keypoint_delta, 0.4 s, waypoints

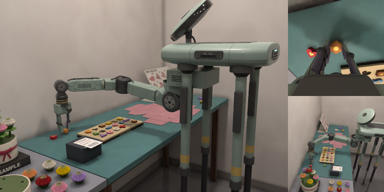R -473 494 1429, 0 100 0, 71 0 71, 34. Base. Camera 1331, 0 22 98, 100 2 0

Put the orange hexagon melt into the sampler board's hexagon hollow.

R545449494502501506501500494 B500500500
